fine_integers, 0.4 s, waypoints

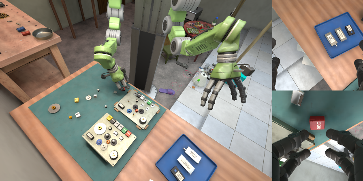R 420 22 898, -19 37 -91, -88 -47 -1, 26, tips 18 -21 147, 18 21 146, -18 21 146, -18 -21 146. L 508 469 1121, 53 36 -77, 56 -83 0, 126, tips 18 74 147, 18 -74 147, -18 -74 147, -18 74 147. Base. Camera 886 219 1518, -58 -16 -80, -35 93 8
42005,2215,89799,-24577,14737,5359,2598,1820,-2069,14653,1842,2129,14648,-1842,2056,14645,-1842,-2055,14649,50830,46893,112057,-26530,-8207,-9651,12610,1842,7399,14658,1842,-7407,14654,-1842,-7407,14654,-1842,7406,14654,0,0,0

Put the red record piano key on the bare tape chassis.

41903,2303,87390,-24578,14740,5364,3451,1820,-2563,14653,1842,2525,14648,-1842,2550,14645,-1842,-2549,14649,50873,46893,112035,-26534,-8210,-9649,12610,1842,7399,14658,1842,-7408,14654,-1842,-7408,14654,-1842,7406,14654,22,6,4
